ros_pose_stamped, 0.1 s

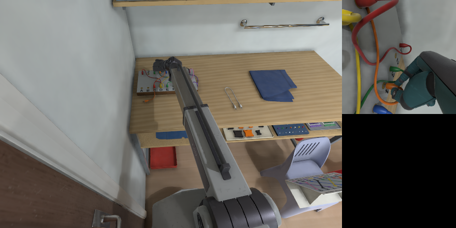R 946 164 892, 68 -16 -71, 22 97 0, 0, tips 16 43 121, 16 61 122, 6 37 85, -8 30 74, -16 31 65. Base. Head -5 53. Camera 28 165 1606, 60 -5 -80, -8 -100 0
pose: {position: {x: 0.9457, y: 0.1642, z: 0.8918}, orientation: {x: 0.104, y: 0.920, z: -0.042, w: 0.376}}
gripper: {position: 0.0000}
thumb: {thumb_x: 0.0159, thumb_y: 0.0430, thumb_z: 0.1211}
index: {index_x: 0.0161, index_y: 0.0615, index_z: 0.1220}
middle: {middle_x: 0.0059, middle_y: 0.0367, middle_z: 0.0850}
ring: {ring_x: -0.0084, ring_y: 0.0301, ring_z: 0.0742}
little: {little_x: -0.0163, little_y: 0.0308, little_z: 0.0646}
base: {forward: 0.0000, left: 0.0000, turn_left: 0.000}
head: {pan: -0.081, tilt: 0.929}

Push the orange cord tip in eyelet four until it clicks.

pose: {position: {x: 0.9453, y: 0.1630, z: 0.8916}, orientation: {x: 0.104, y: 0.920, z: -0.042, w: 0.376}}
thumb: {thumb_x: 0.0179, thumb_y: 0.0600, thumb_z: 0.1131}
index: {index_x: 0.0180, index_y: 0.0487, index_z: 0.1191}
middle: {middle_x: 0.0060, middle_y: 0.0349, middle_z: 0.0818}
ring: {ring_x: -0.0084, ring_y: 0.0291, ring_z: 0.0702}
little: {little_x: -0.0153, little_y: 0.0298, little_z: 0.0606}
base: {forward: 0.0000, left: 0.0003, turn_left: 0.000}
